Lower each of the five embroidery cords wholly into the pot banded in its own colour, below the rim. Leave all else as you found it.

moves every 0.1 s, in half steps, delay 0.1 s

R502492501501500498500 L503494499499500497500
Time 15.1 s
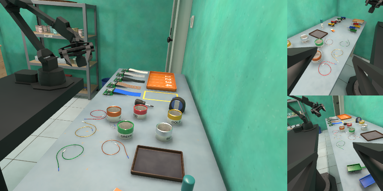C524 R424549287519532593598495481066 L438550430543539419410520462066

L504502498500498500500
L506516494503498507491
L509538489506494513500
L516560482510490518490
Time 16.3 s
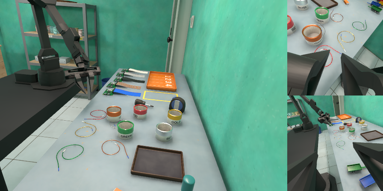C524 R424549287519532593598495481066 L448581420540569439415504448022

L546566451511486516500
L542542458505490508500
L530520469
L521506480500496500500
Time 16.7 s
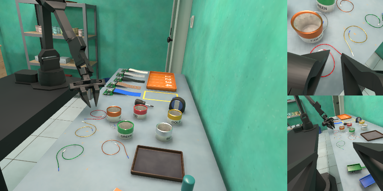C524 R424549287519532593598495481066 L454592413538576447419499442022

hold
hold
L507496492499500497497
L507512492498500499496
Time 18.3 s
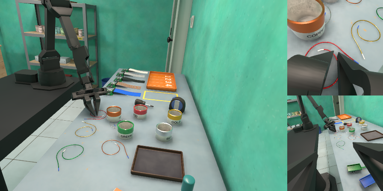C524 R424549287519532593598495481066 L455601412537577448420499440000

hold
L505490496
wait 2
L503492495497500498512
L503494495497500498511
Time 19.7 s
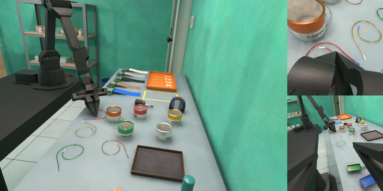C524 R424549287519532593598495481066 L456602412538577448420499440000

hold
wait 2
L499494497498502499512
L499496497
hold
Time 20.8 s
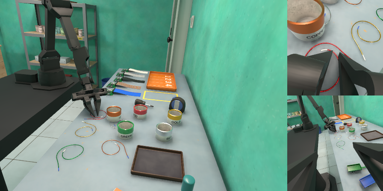C524 R424549287519532593598495481066 L456602412538576448419499441012

L500504500
hold
hold
hold
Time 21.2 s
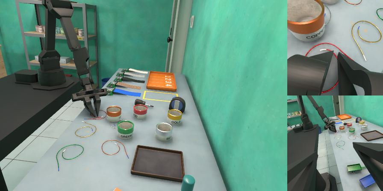C524 R424549287519532593598495481066 L456602412538576447420499441008

hold
hold
L497502501500500500497
hold
hold
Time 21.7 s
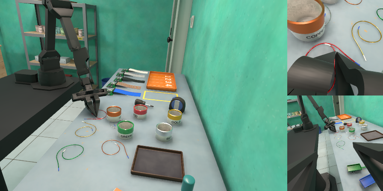C524 R424549287519532593598495481066 L456602412538576447420499441002

hold
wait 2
L504480498499500497500
L509456496497500493500
L518420494495498492500
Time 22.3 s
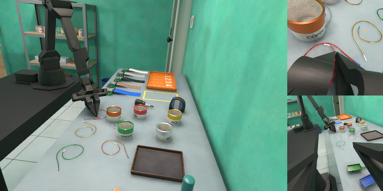C524 R424549287519532593598495481066 L456602412538576447420499440001

L527382490494498487500
L531358484490498485500
L532348482491500480500
L532348482491502480500
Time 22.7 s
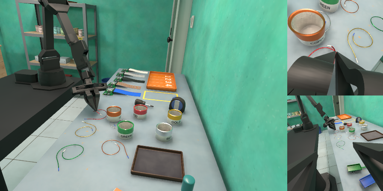C524 R424549287519532593598495481066 L457593412539576448421498438002

L530346485492504481500
L528346489492506481500
L524338496493508484500
L521328501
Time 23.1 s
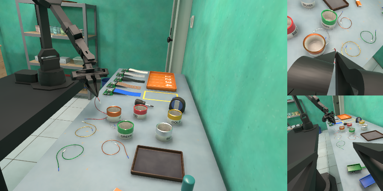C524 R424549287519532593598495481066 L460574410542572445422497437002

L519320504496504488500
L516316505496504488500
L514316504
L515318502495502490500
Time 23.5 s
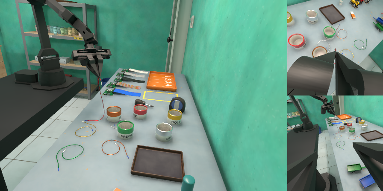C524 R424549287519532593598495481066 L462553410542570443421498439002

L526330504495500492500
L539348505496500495500
L553376509498500496500
L568410511
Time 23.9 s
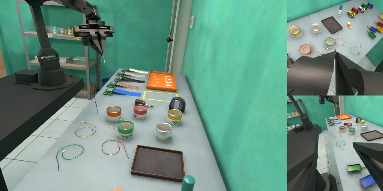C524 R424549287519532593598495481066 L465531410542569442420498440002

L586444512500498500500
L602460517499496497500
L611470520498496496500
L618474525
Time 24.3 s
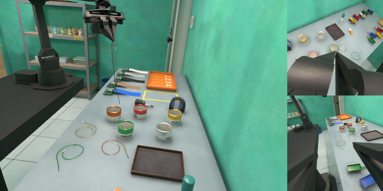C524 R424549287519532593598495481066 L476520411542570442420498440002

L614478524496498495500
L603480523496498495500
L587482518496498495500
L573482514496498495500
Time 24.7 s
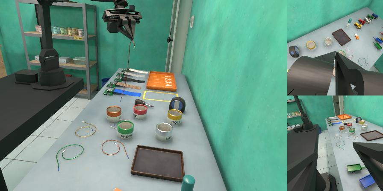C524 R424549287519532593598495481066 L493519415544569442421499439002

L555482510
L538482507
hold
hold
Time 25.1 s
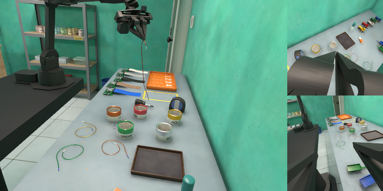C524 R424549287519532593598495481066 L503519417545568442422499438002

hold
hold
hold
hold
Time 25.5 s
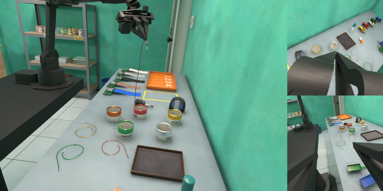C524 R424549287519532593598495481066 L504519417545568442422499438002

hold
hold
hold
hold
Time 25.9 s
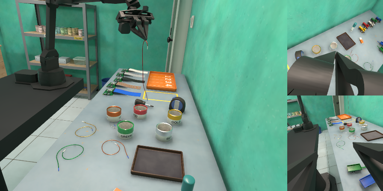C524 R424549287519532593598495481066 L504518417545568442422499438002

hold
hold
L503484499
hold
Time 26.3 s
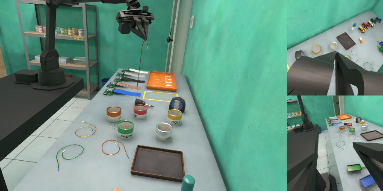C524 R424549287519532593598495481066 L504518417545568442422499438002

hold
hold
hold
hold
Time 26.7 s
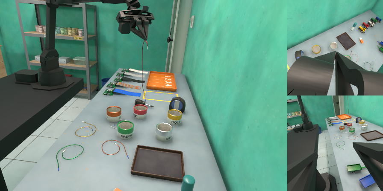C524 R424549287519532593598495481066 L504519417545568442422499438002

hold
hold
hold
hold
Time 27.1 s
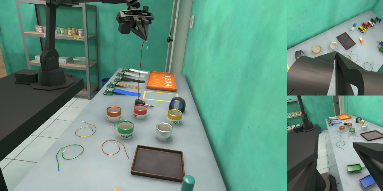C524 R424549287519532593598495481066 L504519417545568442422499438002

hold
hold
hold
hold
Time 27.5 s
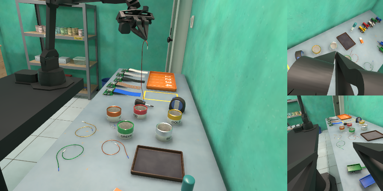C524 R424549287519532593598495481066 L504519417545568442422499438002

hold
hold
hold
hold
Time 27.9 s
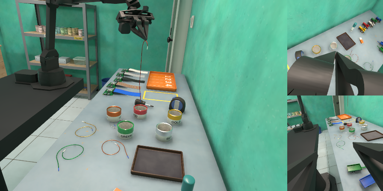C524 R424549287519532593598495481066 L504518417545568442422499438002

hold
hold
hold
hold
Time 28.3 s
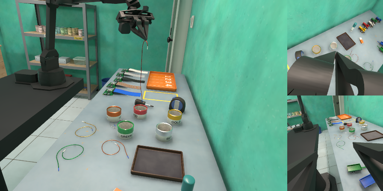C524 R424549287519532593598495481066 L504518417545568442422499438002

hold
hold
hold
hold
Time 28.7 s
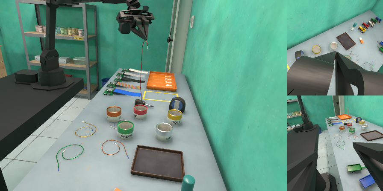C524 R424549287519532593598495481066 L504518417545568442422499438002

hold
L501498498498500499500
L501514498500498500500
L503542495502498504500
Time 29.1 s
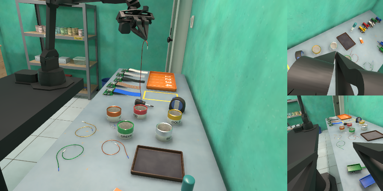C524 R424549287519532593598495481066 L504518417545568442421499438002

L507568492504500505500
L507582488506500506500
L508588484507500504500
L508582479507500504500
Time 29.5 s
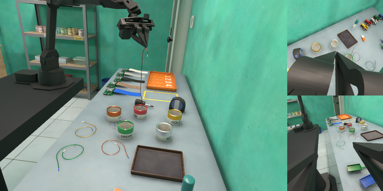C524 R424549287519532593598495481066 L505527416543570444422498438002

L509574477507500504500
L509566477
L508560479506500501500
L507558481506500501500
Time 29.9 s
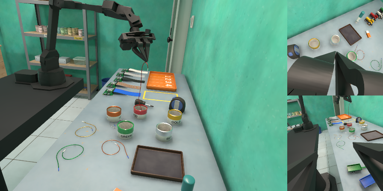C524 R424549287519532593598495481066 L506540413541574446422498437002

L507558485
L504560489505500503500
L504562493
L500562496505500503500
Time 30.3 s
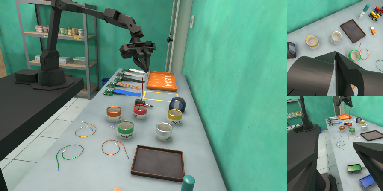C524 R424549287519532593598495481066 L507549411540576449422499437002

L499560502505500503500
L497558505505500503500
L495558509506500501500
L494558510506500501500
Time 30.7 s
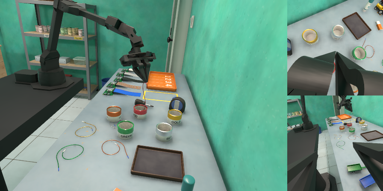C524 R424549287519532593598495481066 L507559411538578451422499437002

L493558512
L493558515505500503500
L494560517
L497552517503498502500
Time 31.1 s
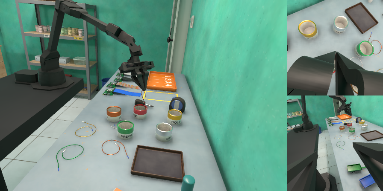C524 R424549287519532593598495481066 L506569413537580453422500438002

L498542515
L499526509502498501500
hold
hold
